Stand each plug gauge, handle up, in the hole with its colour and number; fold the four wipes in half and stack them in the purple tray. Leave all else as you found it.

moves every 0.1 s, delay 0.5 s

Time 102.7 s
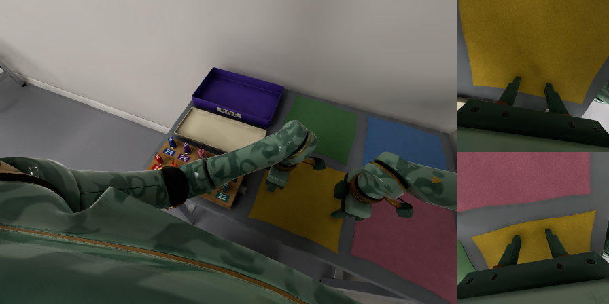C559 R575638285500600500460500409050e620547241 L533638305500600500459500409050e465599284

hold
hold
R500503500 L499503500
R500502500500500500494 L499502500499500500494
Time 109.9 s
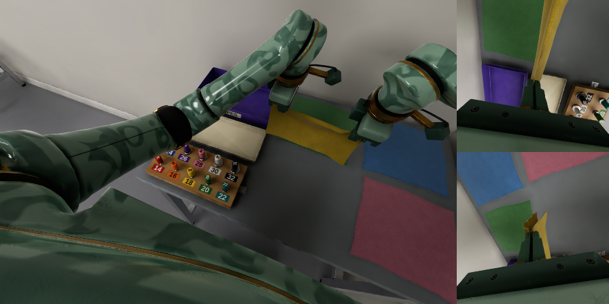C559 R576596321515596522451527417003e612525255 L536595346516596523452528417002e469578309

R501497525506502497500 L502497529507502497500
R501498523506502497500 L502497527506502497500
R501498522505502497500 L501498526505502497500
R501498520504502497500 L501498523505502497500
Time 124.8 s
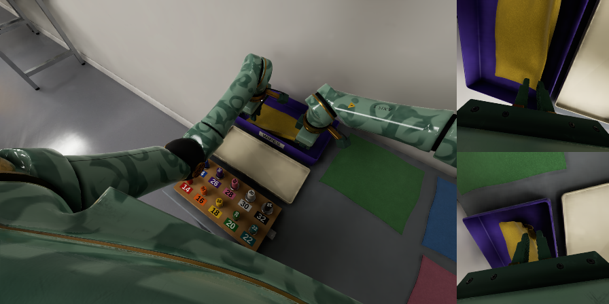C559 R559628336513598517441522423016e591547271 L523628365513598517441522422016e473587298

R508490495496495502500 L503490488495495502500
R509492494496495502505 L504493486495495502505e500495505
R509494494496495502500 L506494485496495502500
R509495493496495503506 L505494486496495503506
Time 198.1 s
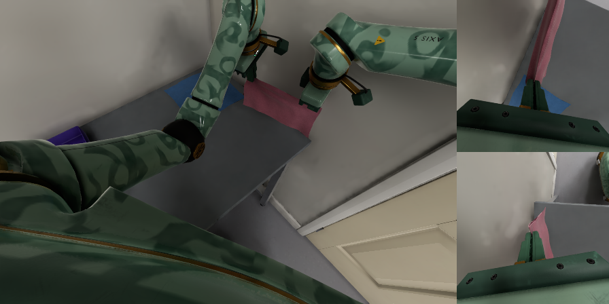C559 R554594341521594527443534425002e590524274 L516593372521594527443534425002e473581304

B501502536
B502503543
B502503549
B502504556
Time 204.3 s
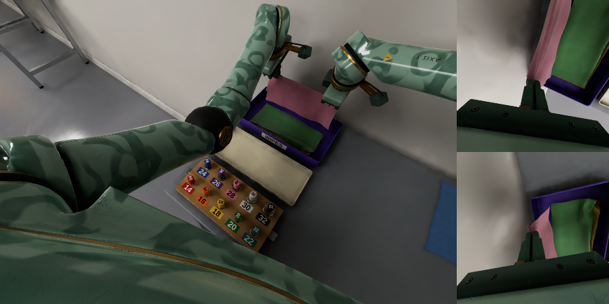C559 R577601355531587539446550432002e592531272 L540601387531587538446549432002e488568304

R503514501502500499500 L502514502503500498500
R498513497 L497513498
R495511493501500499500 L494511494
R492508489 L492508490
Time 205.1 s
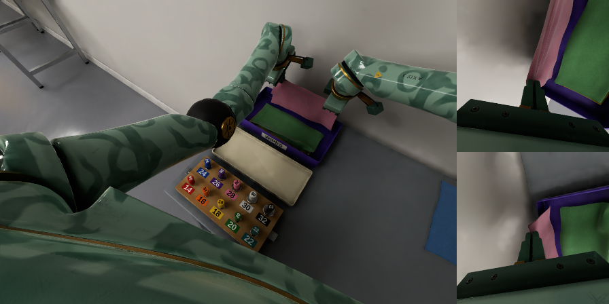C559 R581610358534584542447554435002e591538273 L544610389534584543448555435002e489568303

R491507488 L491507489e492515492
R492508488498500502500 L492507489498500501500e489512497
R492508489497500503500 L491508490497500503500e491509499
R491509490496500503500 L491509490496500503500
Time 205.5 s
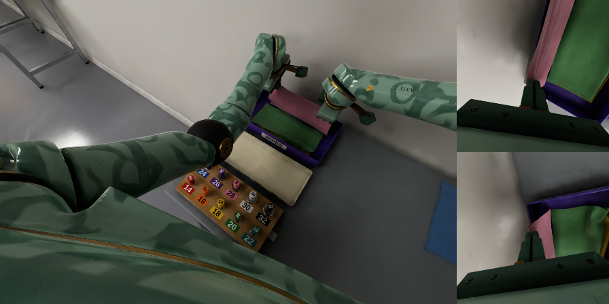C559 R577613353534584543447555435002e593538272 L541613384534584543448555435002e487576298

R492509490496500503500 L491509490496500503500
R492509489496500503500 L491509489496500503500
R492508489496500503500 L492509489496500503500
R492509489496500503500 L492509490496500503500
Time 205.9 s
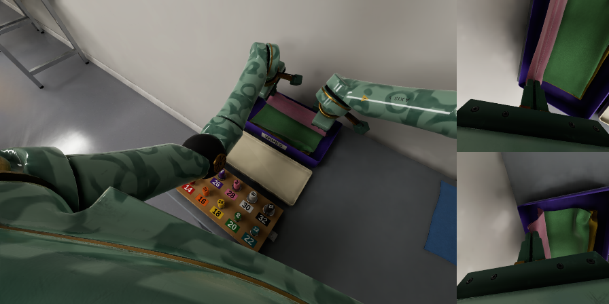C559 R574616348533585541446552434002e594539271 L537616380533585541447552434002e484582295

R492509490496500503500 L492509490496500504500
R492510490496500503500 L492509490496500504500
R492510490496500503500 L492509490496500503500
R492510490496500503500 L492510490496500503500
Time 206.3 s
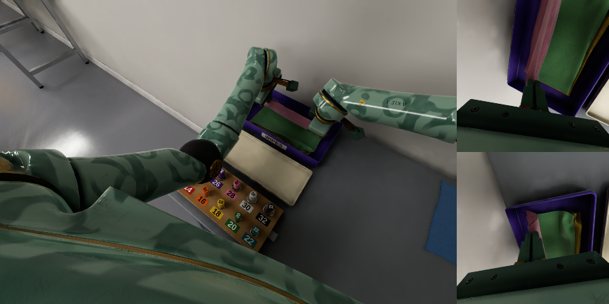C559 R570620344529589536444546431002e594541271 L534620376529589536444546431002e482584294

R493510490496500503500 L492511490496500503500
R493510491496500503500 L492511491496500503500
R494510492496500503500 L493510492496500503500
R494510492496500503500 L494509493496500504500
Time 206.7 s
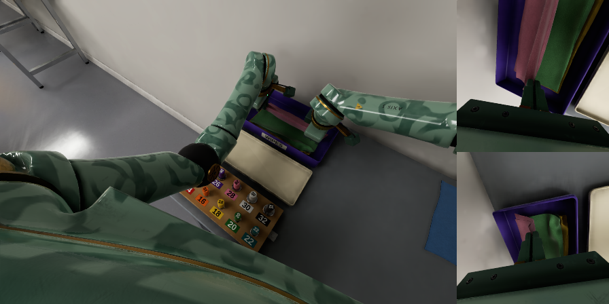C559 R567625340525592530442539428002e593543271 L530624371525592531442539428002e481586292

R495509493496500503500 L495509493496500504500
R496507494496500503500 L495507494496500503500
R496506495496500503500 L496505495496500503500
R497504496498500502500 L497504497
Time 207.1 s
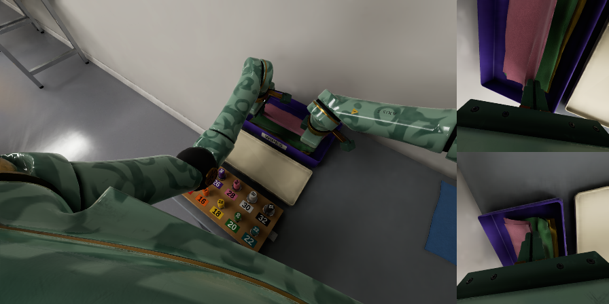C559 R564629336520595525441532426002e593546270 L527629368521595525441533426002e480588291

R498503497 L498503498
hold
hold
hold
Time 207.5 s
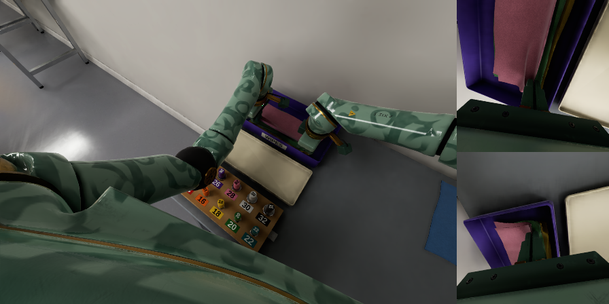C559 R562633334516597519439525425002e592548270 L525632365516597520439525425002e479587292

hold
R500500499500500500514 L500499499500500500514
R500500500 L500499500
R501499501 L501500501
hold
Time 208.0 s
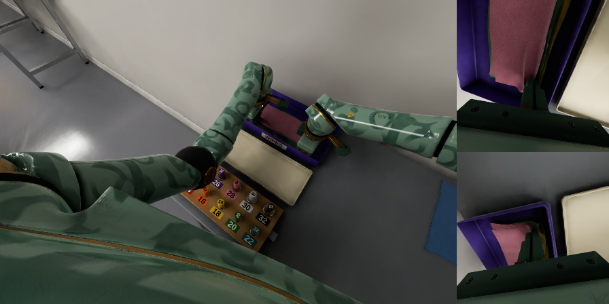C559 R562634333515597519439525425002e592549270 L525633365515597519439524425002e479587292

R501499501 L501499500
hold
L500499500
R500498500 L500497500
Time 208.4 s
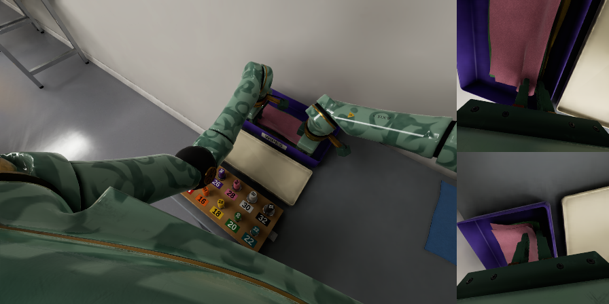C559 R562634333515597519439524425016e592549270 L525633365515597519439524425016e479587292

R500495500 L500494500
R500492499 L500490499
R499490499 L499487499
R499487499 L499484500e496499505
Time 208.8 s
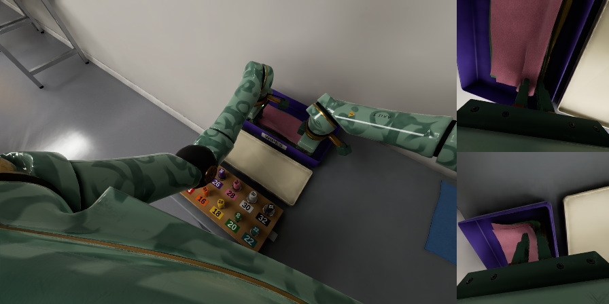C559 R562634334515597519439524425016e592549270 L525633365515597519439524425016e480587293

R500485500 L500481500
R500483500 L499478499
R499481499 L498475498
R499480498499499501500 L495475497499498500500
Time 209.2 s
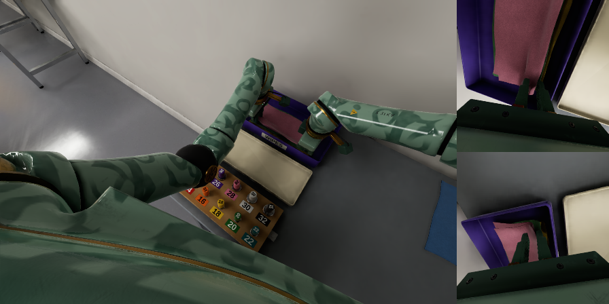C559 R562631334515597519439525425016e593547270 L525630365515597519439524425016e480587293

R501480499498497501500 L491477495498497501500
R505481499496495502500 L484482492496495502500
R508483498496494502500 L480488489495493502500
R512487497496493502500 L478491488495493502500e479506507
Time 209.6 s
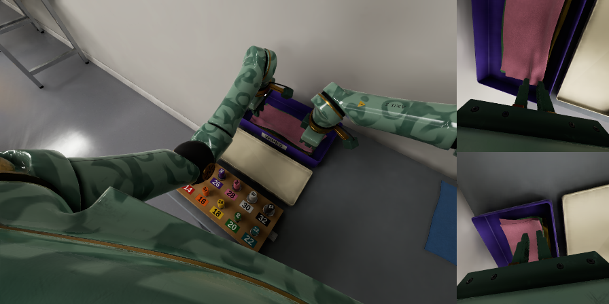C559 R562624333515597519439525425016e595542270 L525621365515597519439525425016e478586295

R516490497496493502512 L478492487496493503506
R518493497496493502500 L476493487495493503500
R519494496496493502512 L477493487495493502510
R519495496495493502500 L477493488495493502500e464498518
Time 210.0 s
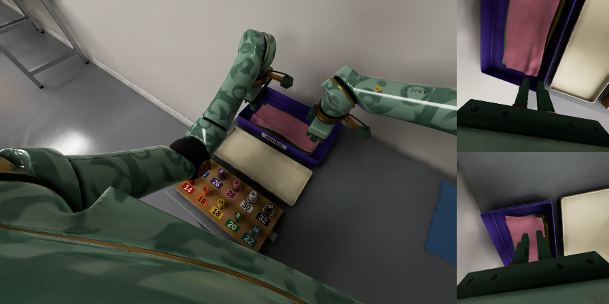C559 R564616333512598516444520420016e598537269 L519613362512598516444520419016e474587297

R519495496495493502513 L477493488495492502505e454491525
R519495496496493502500 L476493488495492502500e452485526
R519495497496493502512 L477493488495493503506e458484521
R517496497496494502500 L479494488495494502500e467485516
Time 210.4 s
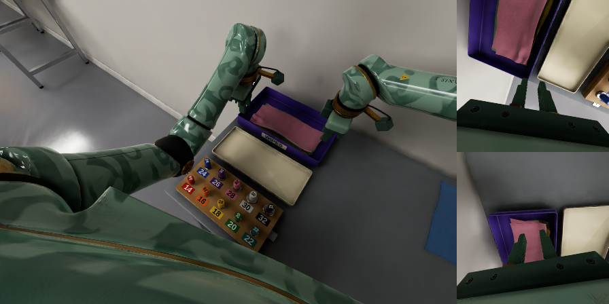C559 R571613332507599511452513413040e602535266 L509609357508599512452514413028e464589301

R514496497497495502512 L481495490495494502506e473487511
R513496497497496502500 L483495492496495502500e478489508
R511497498498496501513 L487495493497496501505e483491506
R508498498498497500500 L491496494498497500500e488494504
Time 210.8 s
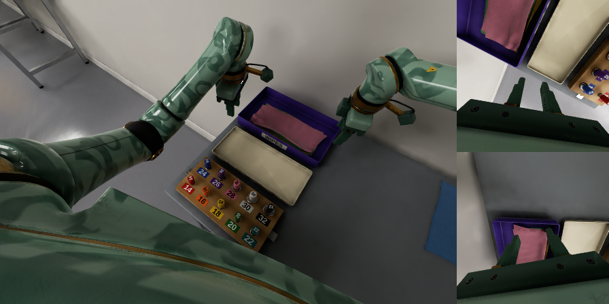C559 R580611330503600505462506408065e605533263 L500606352503600507461507408039e445584310

R505498498499498500500 L493498496498498501500
R502499499 L496499498
hold
hold
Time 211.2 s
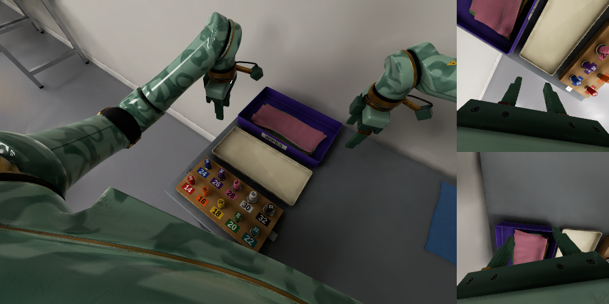C559 R585610329500600501468501405090e606533262 L493605348501600502468502405050e436580314

hold
B501498496
B502491484
B503482468
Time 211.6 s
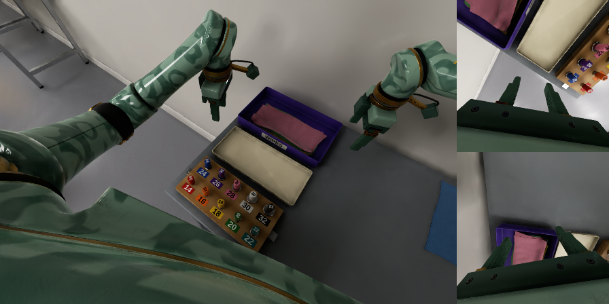C559 R586609329500600500470500405090e606533262 L491604347500600500470500405050e433579315

B505474453
B506468441
B506465435
B507462431
B507465436
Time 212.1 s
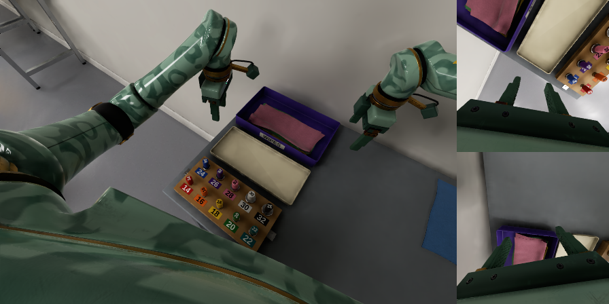C559 R587609329501600500470500405090e609533260 L492604347500600500470500405050e437579315

B505469444
B504476456
B503484471
hold
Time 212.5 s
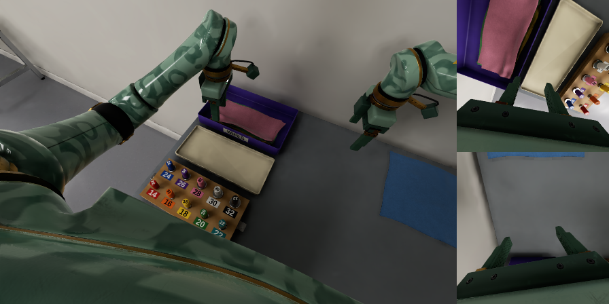C559 R586609329500600500470500405090e609533259 L491604347500600500470500405050e438579316

hold
hold
hold
hold
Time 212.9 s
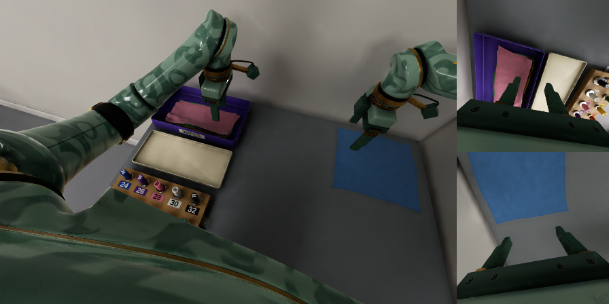C559 R586609329500600500470500405090e606533262 L491604347499600500470500405050e434579315

R501503500
R500508501
R501514501
R503519501
